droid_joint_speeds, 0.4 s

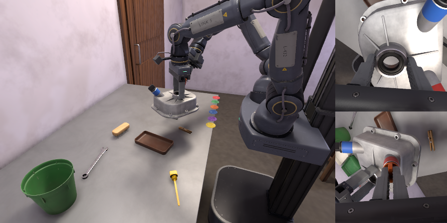R joints -6 38 41 96 -25 36 -98, 448 133 259, 16 63 -76, -43 -65 -62, 5. L joints -1 16 3 98 -23 70 53, 439 250 232, -1 1 -100, 64 -77 -1, 49. Torso joints 509. Camera 232 884 532, 32 -80 -50, -93 -37 -1

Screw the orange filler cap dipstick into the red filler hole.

[-0.33, -0.13, -0.51, 0.00, 0.57, -0.08, 1.67, 1.00, 0.00, 0.00, 0.00, 0.00, 0.00, 0.00, 0.00, 0.65, 0.000]
